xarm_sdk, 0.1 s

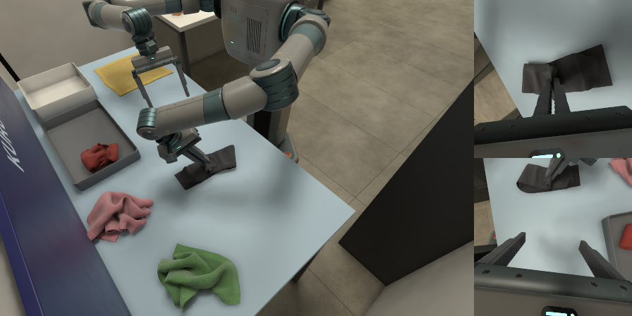R 508 -53 150, 6 34 -94, 87 -48 -12, 125. L 577 172 39, -43 23 -87, 76 -43 -49, 6. Base. Camera 944 610 765, -48 -39 -79, -63 78 0
right.set_servo_cartesian([508.1, -53.0, 149.5, -172.8, -18.8, 58.8])
right.set_gripper_position(831)
left.set_servo_cartesian([577.1, 171.5, 38.6, -150.7, 0.5, 61.0])
left.set_gripper_position(42)
base.move(0.0, 0.0, 0.0)

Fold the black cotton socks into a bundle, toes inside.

left.set_servo_cartesian([578.9, 169.3, 33.4, -150.2, -0.2, 62.0])
left.set_gripper_position(34)
base.move(0.0, 0.2, 0.0)
